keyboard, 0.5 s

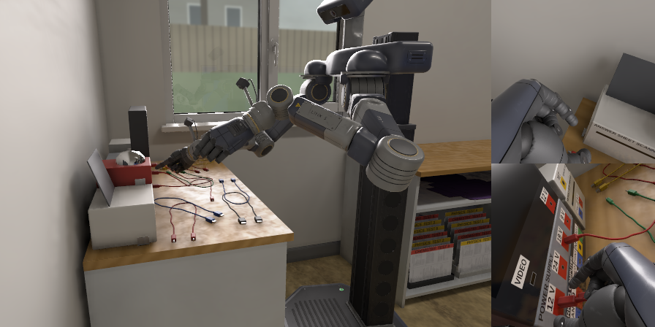R -312 296 1191, -88 44 -18, -11 20 97, 23, tips 15 20 125, 15 71 125, 6 43 73, -10 40 67, -21 39 59. L -109 179 844, -61 69 40, 55 1 83, 18, tips 15 -24 124, 16 -70 125, 6 -43 75, -10 -40 66, -22 -39 60. Base. Camera 1175, 0 23 97, 100 0 0

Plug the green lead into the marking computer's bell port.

R> d83 r46 w11 i4 q23 l3 x3 thumb -1 2 -1 ring 0 0 -3
